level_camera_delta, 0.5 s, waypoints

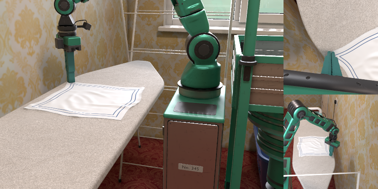R -270 318 1118, 0 100 0, 55 0 -83, 1. Camera 1171, 0 32 95, 100 0 0

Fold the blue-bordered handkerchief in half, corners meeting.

R533457492500470499499
